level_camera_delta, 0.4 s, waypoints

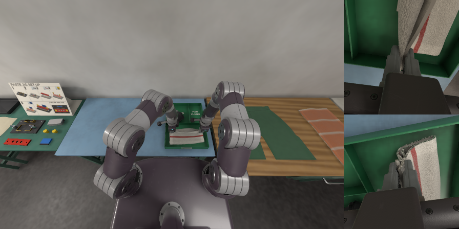R 223 801 394, 0 100 -1, 0 -1 -100, 11. L -1 800 395, 0 100 -1, 0 -1 -100, 10. Base. Head 0 56. Camera 875, 0 83 56, 100 0 0

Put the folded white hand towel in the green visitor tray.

R500542519501500500515 L500542518501500500515 B500500500 E500500
